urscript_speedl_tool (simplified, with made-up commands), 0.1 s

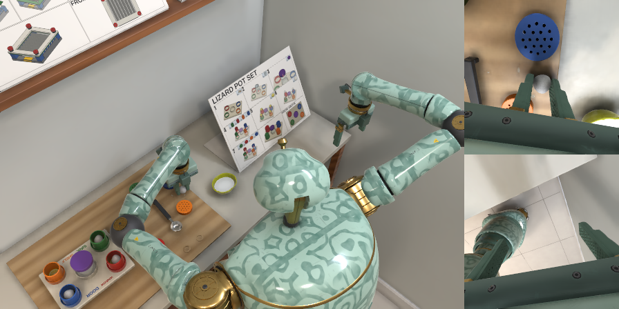R 392 1014 938, 0 100 -1, 81 1 58, 110. L -170 1171 827, 0 100 0, 83 0 56, 26. Base. Camera 1199, 0 77 64, 100 0 0

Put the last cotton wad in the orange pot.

right: speedl(in_tool([0.000, 0.000, 0.000, 0.00, 0.00, 0.00]), a=5)
right: rq_move(0)
left: speedl(in_tool([-0.005, -0.049, -0.073, 0.00, 0.00, 0.00]), a=5)
left: rq_move(202)
set_base([0.000, 0.000, 0.00])
